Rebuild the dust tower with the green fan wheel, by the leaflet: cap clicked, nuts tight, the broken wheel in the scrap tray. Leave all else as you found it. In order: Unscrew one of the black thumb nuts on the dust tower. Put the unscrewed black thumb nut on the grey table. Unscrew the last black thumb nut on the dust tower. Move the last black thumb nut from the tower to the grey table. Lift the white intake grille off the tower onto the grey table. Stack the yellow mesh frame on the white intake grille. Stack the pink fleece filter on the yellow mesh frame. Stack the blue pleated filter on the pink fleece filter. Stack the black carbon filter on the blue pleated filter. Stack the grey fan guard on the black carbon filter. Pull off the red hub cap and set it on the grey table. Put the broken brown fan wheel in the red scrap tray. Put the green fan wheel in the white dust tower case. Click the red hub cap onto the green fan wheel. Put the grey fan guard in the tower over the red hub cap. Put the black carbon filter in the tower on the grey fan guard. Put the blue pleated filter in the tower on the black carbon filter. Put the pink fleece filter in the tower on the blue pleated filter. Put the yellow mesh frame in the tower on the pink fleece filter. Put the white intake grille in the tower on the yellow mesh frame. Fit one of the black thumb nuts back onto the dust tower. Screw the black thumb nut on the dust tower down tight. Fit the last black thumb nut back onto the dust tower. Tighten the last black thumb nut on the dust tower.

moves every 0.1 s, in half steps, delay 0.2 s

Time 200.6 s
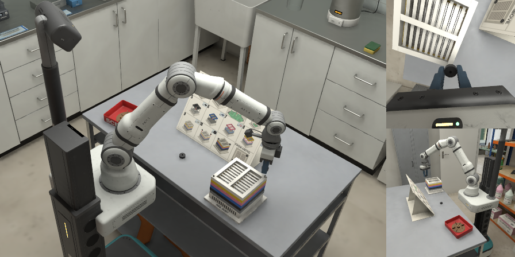C540 R591813560499600500525501597027e508712563

hold
R502500501
R503502499
R505506499
R505510499
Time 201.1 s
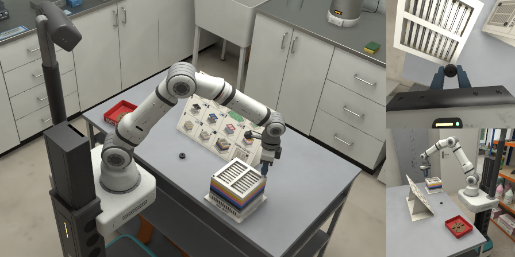C540 R591813561499600500525501597027e509712563

R505510499
R505510499
R505508499
R503508499
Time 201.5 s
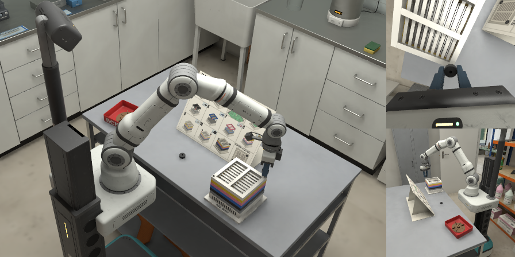C540 R593815560499600500525501597027e510714562

R500508500
R500510500
R500510500
R500508500
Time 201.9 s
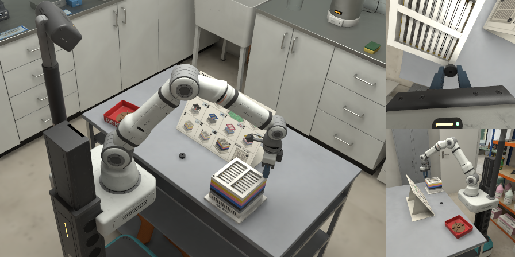C540 R593817560499600500525501597027e511714562

R500508500
R500510500
R500508500
R500504500
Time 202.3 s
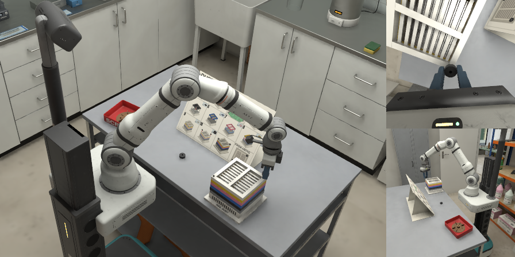C540 R593819560499600500525501597027e512715562

hold
hold
R500500500500550500500
R500500500500600500500
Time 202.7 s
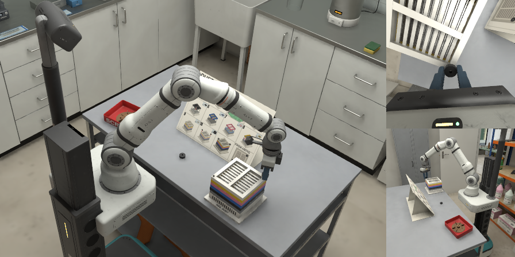C540 R593819560499600500525501597027e512715562

R500500500500622500500
R500500500500622500500
R500500500500624500500
R500500500500624500500
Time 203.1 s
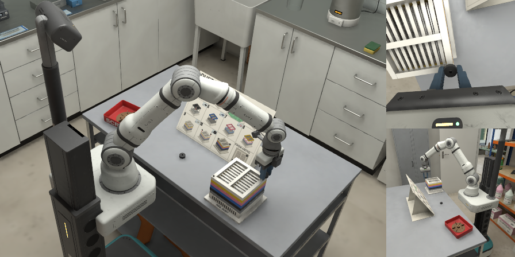C540 R593819560499600500586501550027e512715562

R500500500500624500500
R500500500500622500500
R502500501500622500500
R502500501500624500500
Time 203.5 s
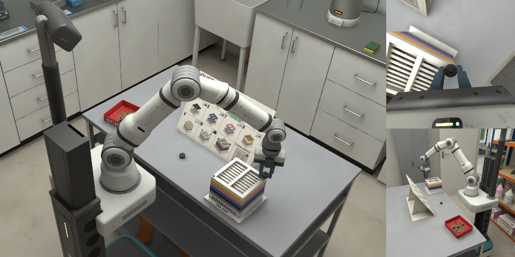C540 R593819560499600500589500454027e512715562

R502500501500624500500
R502500501500624500500
R502500501500624500500
R502500501500624500500
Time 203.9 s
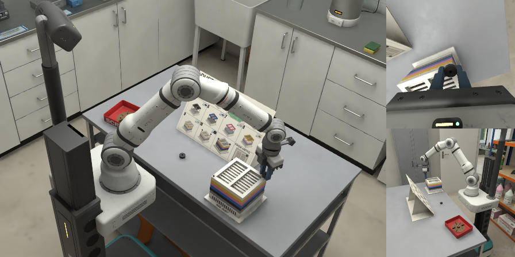C540 R593819560499600500530500405027e512715562

R502502501500624500500
R502502501500624500500
R502502501500622500500
R503502499500622500500
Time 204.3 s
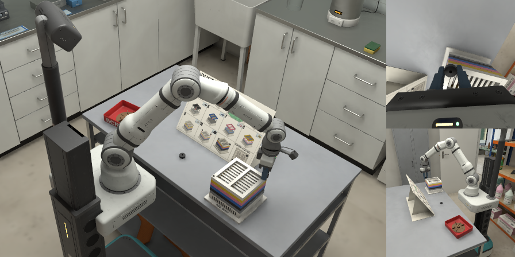C540 R593819560499600500435500424027e512715562

R503502499500624500500
R503502499500624500500
R503502499500624500500
R501502498500624500500
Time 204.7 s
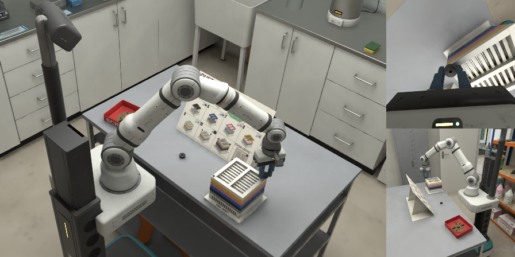C540 R593819560500600500400500492027e512715562

R501502498500624500500
R501502498500624500500
R501502498500624500500
R501502498500614500510
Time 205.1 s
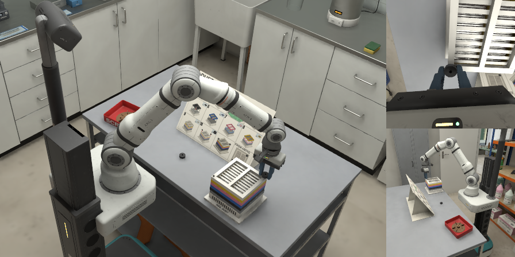C540 R593820560500600500432500573027e512715562

R500502500500574500509
hold
R500500500
R500498500500492500500
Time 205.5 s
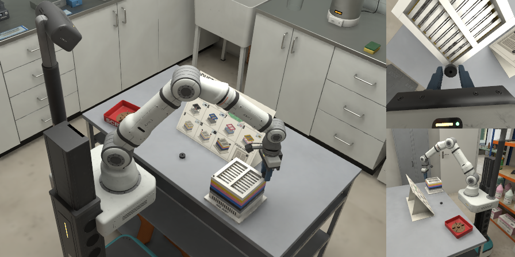C540 R593820560500600500481500598036e512715562

R500498500500450500500
R500500500500404500500
R500500500500382500500
R500500500500378500500
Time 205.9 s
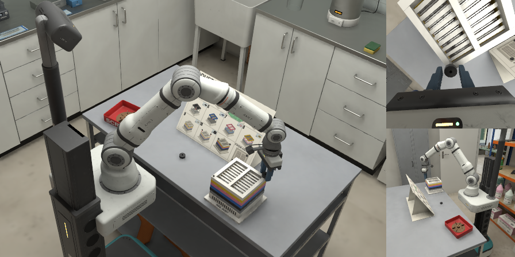C540 R593820560500600500448500585036e512715562

R500500500500376500500
R500500500500376500500
R500500500500376500500
R500500500500376500500
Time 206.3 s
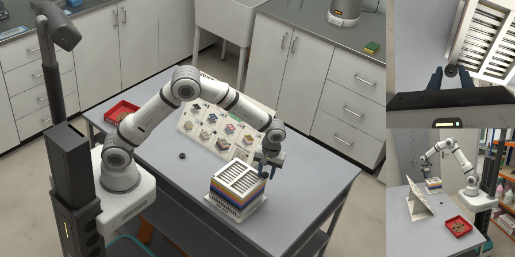C540 R593820560500600500400500502036e512715562

R500498500500376500500
R500498500500376500500
R500500500500376500500
R498500499500378500500
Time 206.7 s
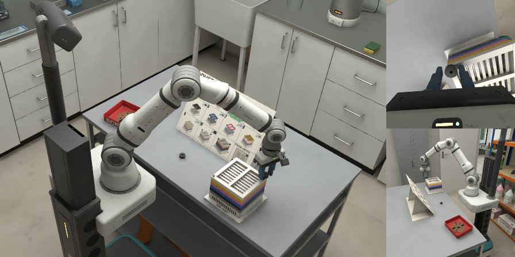C540 R593820560500600500437500423036e512715562

R500500500500378500500
R500500500500376500500
R500500500500376500500
R500500500498376499500
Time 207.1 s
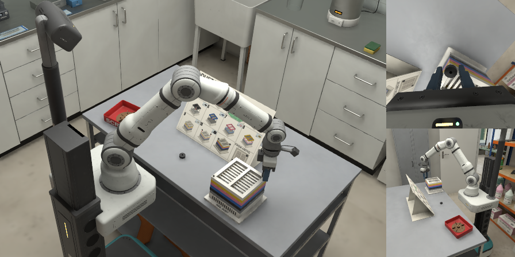C540 R593820560500600500510500400036e512715562

R500498500498376499500
R500498500500376500500
R500500500500378500500
R498500499500378500500
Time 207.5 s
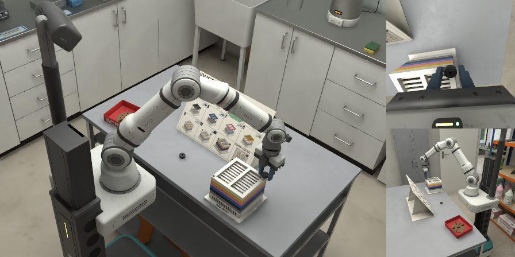C540 R593820560499600500589501455036e512715562

R500500500500376500500
R500500500500376500500
R500500500500376500500
R500500500500376500500
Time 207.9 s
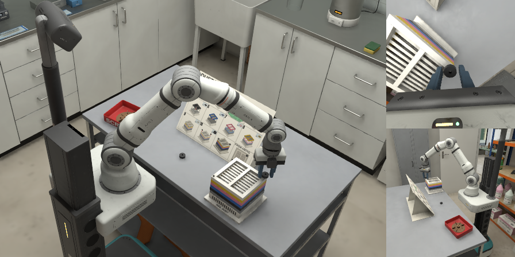C540 R593820560499600500591501542036e513715562

R500498500500376500500
R500500500500386500484
R500500500501426498500
hold
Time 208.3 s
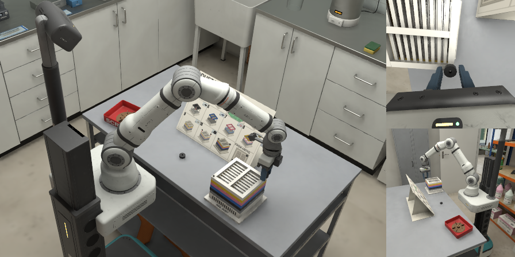C540 R593820560499600500536501593036e513715562

R498498499500496500500
hold
hold
hold
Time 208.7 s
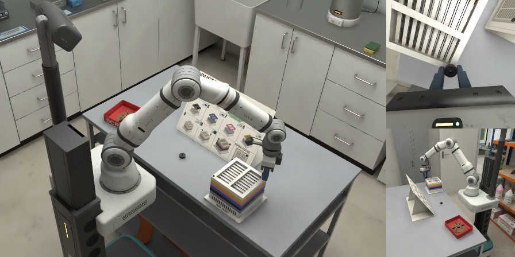C540 R593820560499600500524500597027e512715562

R500498500500500500490
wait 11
R500496500500550500500
R500498500500600500500
R500498500500622500500
R499498502500622500500
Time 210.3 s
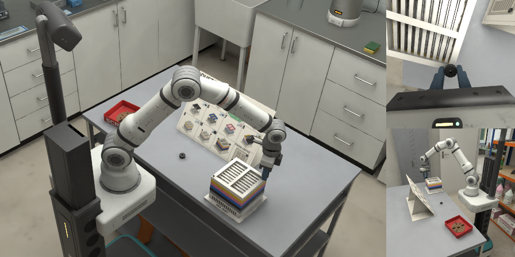C540 R593820560499600500556500583027e512715562

R499498502500624500500
R501498503500624500500
R501498503500624500500
R501498503500624500500
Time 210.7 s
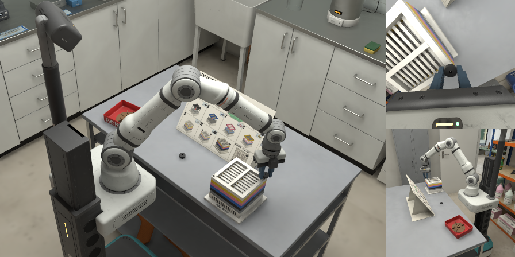C540 R593820560500600500600500508027e512715562

R502498501500624500500
R502498501500624500500
R502498501500622500500
R503498502502622501500
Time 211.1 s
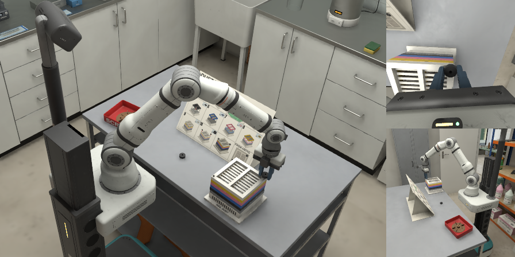C540 R593820560500600500560500420027e512715562

R503498502502624501500
R503498502500624500500
R504498500500624500500
R503498499500624500500
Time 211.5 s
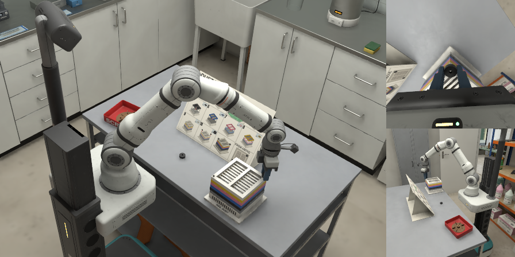C540 R593820560499600500475499403027e512715562

R503498499500624500500
R503498499500624500500
R503498499500624500500
R503498499498624499500
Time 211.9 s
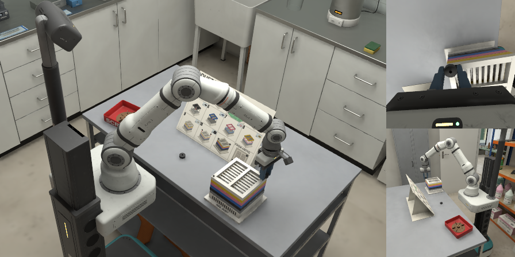C540 R593820560499600500408499460027e513715562

R501498498498624499500
R501498498500624500500
R501498498500624500500
R501498498500624500500
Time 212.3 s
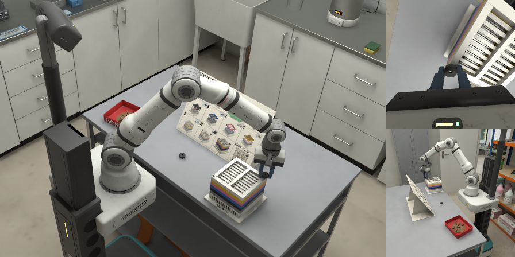C540 R593820560499600500412499547027e512715562

R501498498500622500500
R501498498500614500510
R500498500500574500509
R500498500500530500500
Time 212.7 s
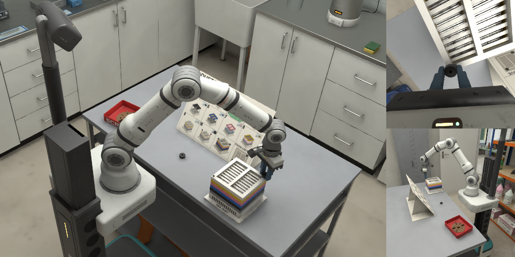C540 R593820560500600500475500597030e513715562

hold
R500500500500492500500
R500500500500448500500
R498500499500404500500
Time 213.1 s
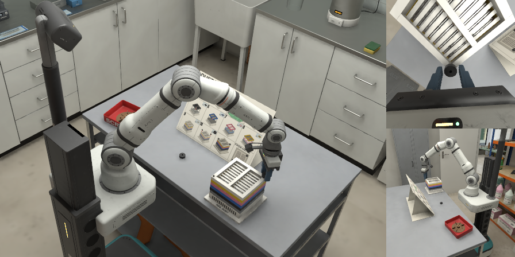C540 R593820560500600500475500597036e512715562

R498500499500382500500
R500500500500378500500
R500500500500376500500
R500500500500376500500
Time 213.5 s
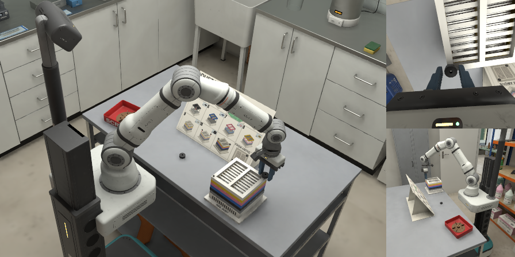C540 R593820560499600500411500545036e512715562

R500498500500376500500
R500498500500376500500
R500500500500376500500
R500500500500376500500
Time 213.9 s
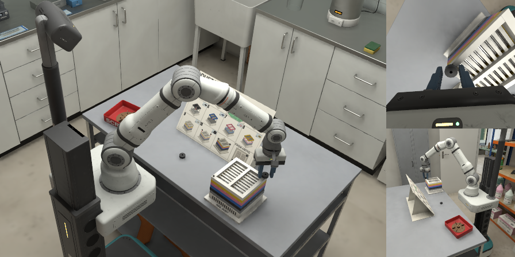C540 R593820560499600500409499458036e512715562

R500500500500376500500
R500500500500378500500
R500500500500378500500
R500500500500376500500
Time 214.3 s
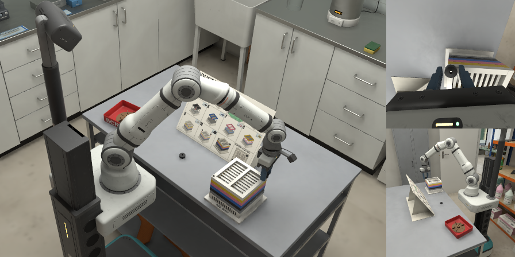C540 R593820560499600500476500403036e513715562

R500500500500376500500
R500500500500376500500
R500498500500376500500
R498498499500376500500
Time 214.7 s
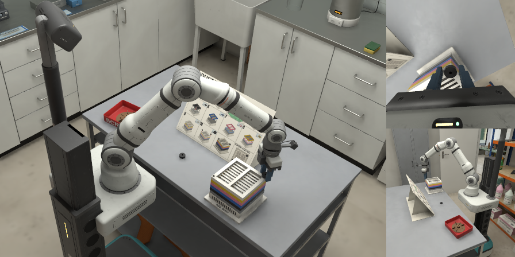C540 R593820560499600500552500415036e513715562

R498500499500378500500
R500500500500378500500
R500500500500376500500
R500500500500376500500
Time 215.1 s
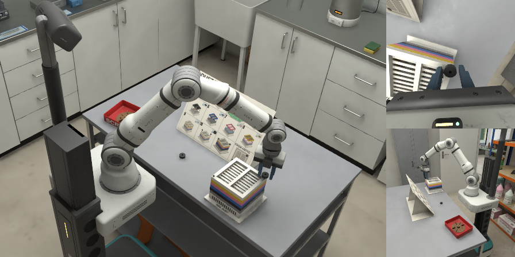C540 R593820560499600500599501487036e513715562

R500500500501376498500
R500498500501376498500
R500498500500376500500
R500500500500386500484
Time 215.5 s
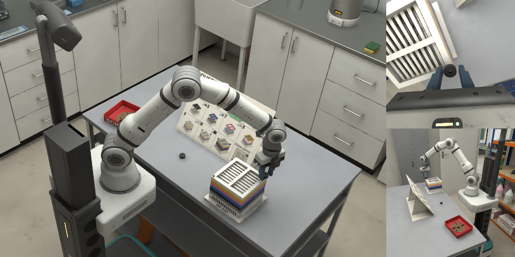C540 R593820560499600500563500577036e512715562

R500500500500426500500
hold
hold
hold
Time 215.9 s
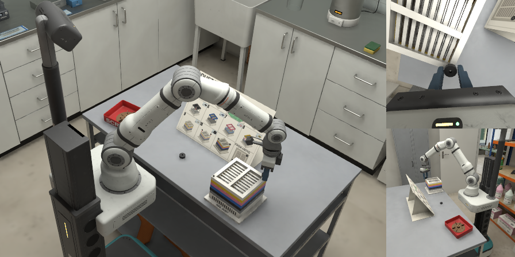C540 R593820560499600500524500597027e513715562

hold
hold
R499500502500500500490
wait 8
R499500502500550500500
R499500502500600500500
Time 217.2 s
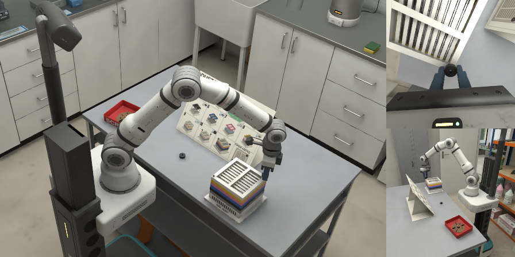C540 R593820560499600500524500597027e513715562

R499500502500622500500
R499500502500624500500
R499500502500624500500
R501500503499626502500
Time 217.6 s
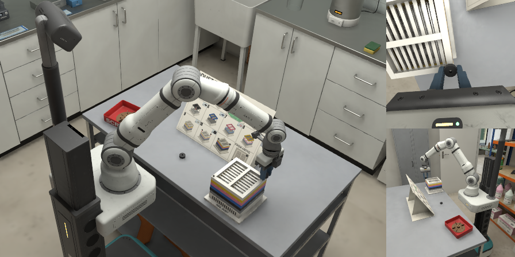C540 R593820560500600500591500541027e512715562

R501500503499626502500
R501500503499624502500
R501500503500624500500
R502500504500626500500
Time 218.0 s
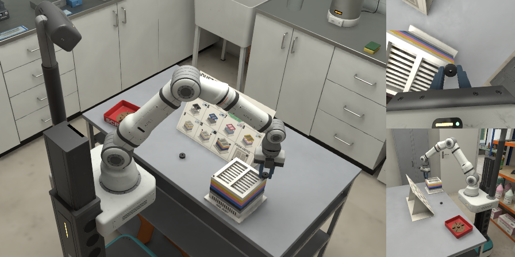C540 R593820560499600499589500455026e512715562

R503500502500626500500
R503500502500624500500
R503500502500624500500
R504500500501626498500
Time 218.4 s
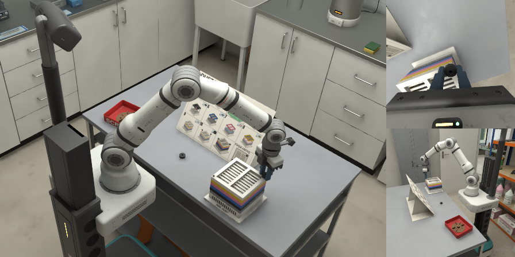C540 R593820560499600499531500405026e512715562

R504500500501626498500
R504500500501626498500
R503500499500626500500
R503500499500624500500
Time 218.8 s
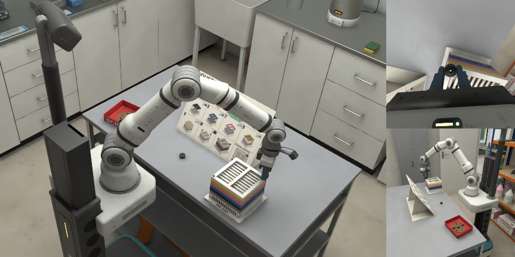C540 R593820560499600500436499424026e512715562

R504500498500624500500
R504500498498626499500
R502500497498626499500
R501500498500624500500
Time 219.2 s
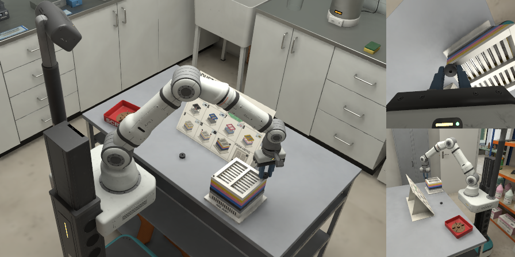C540 R593820560499600500400499492026e513715562

R501500498500624500500
R501500498500624500500
R501500498500624500500
R499500497500616500510
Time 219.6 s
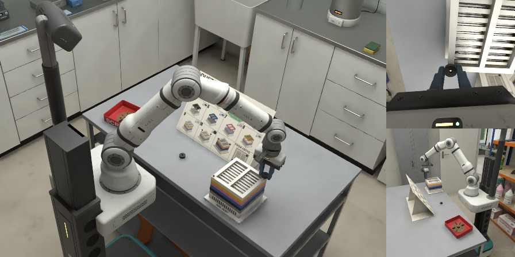C540 R593820560499600500432499573026e513715562

R498500499500574500509
R498500499500528500500
hold
R502500501500492500500
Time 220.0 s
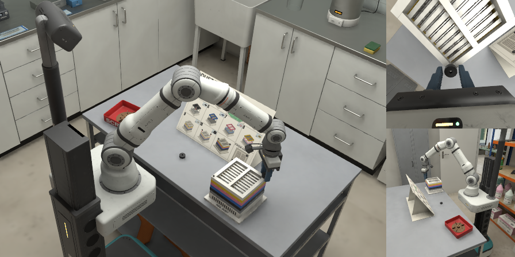C540 R593820560500600500480500598035e512715562

R500500500500452500500
R500500500500406500500
R500500500500384500500
R500500500500380500500
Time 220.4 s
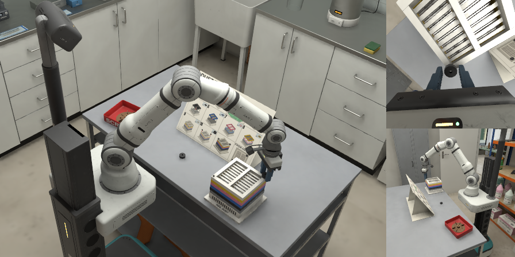C540 R593820560499600500440500580035e512715562

R500500500500378500500
R500498500500378500500
R500500500500378500500
R500500500500380500500
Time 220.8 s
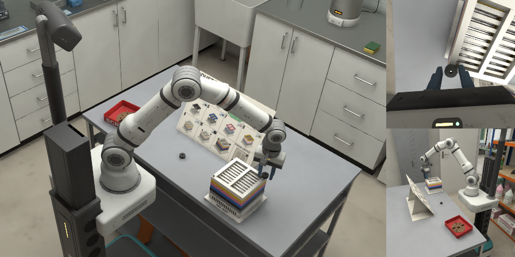C540 R593820560499600500400499504035e513715562

R500500500500380500500
R500498500500378500500
R500500500500378500500
R500500500500380500500
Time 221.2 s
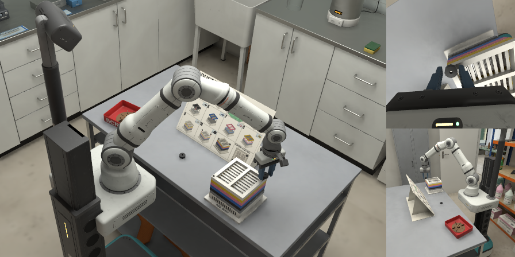C540 R593820560499600500433499426035e513715562

R500500500500380500500
R500500500500386500484
R500500500500428500500
R500500500500472500500
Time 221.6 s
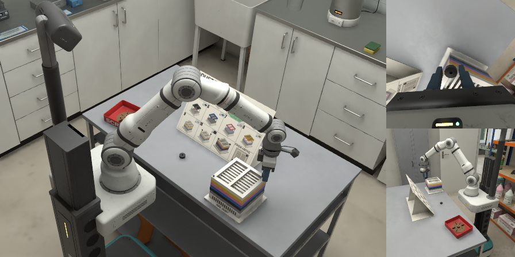C540 R593820560499600500509500400034e513715562

hold
hold
hold
R500498500500508500500
R500498500500550500490
